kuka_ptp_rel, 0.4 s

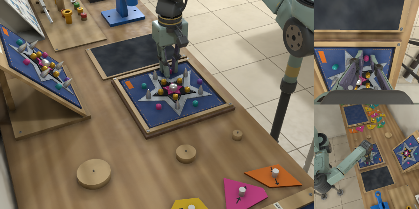R joints 96 107 -77 126 -69 90 -57, 550 -182 28, 0 0 -100, -100 3 0, 19. Torso joints 573. Base. Camera 979 637 681, -32 -69 -65, -90 44 -2

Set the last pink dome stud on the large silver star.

PTP_REL {A1 0.15, A2 0.74, A3 1.63, A4 -0.74, A5 1.54, A6 1.04, A7 -0.35}
GRIP(18.8)
